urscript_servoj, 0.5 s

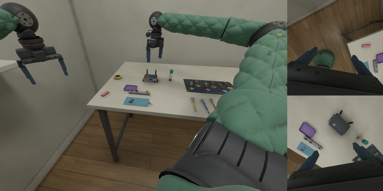R joints 2 107 8 105 109 -95 16, 597 -658 202, 0 0 -100, 0 -100 0, 110. L joints 106 18 -86 94 106 -98 77, 729 -101 211, 0 0 -100, 0 -100 0, 110. Torso joints 449. Camera 122 -68 426, 57 -58 -57, -71 -70 0
servoj([0.0315, 1.8659, 0.1423, 1.8252, 1.8953, -1.6533, 0.2858]) # right
rq_move(0) # right
servoj([1.8534, 0.3194, -1.5016, 1.6353, 1.8454, -1.7031, 1.3447]) # left
rq_move(0) # left
set_torso([0.449])

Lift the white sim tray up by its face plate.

servoj([0.0349, 1.8655, 0.1359, 1.8282, 1.8893, -1.6468, 0.3212]) # right
rq_move(38) # right
servoj([1.8522, 0.2989, -1.5016, 1.6538, 1.8370, -1.6925, 1.3814]) # left
rq_move(31) # left
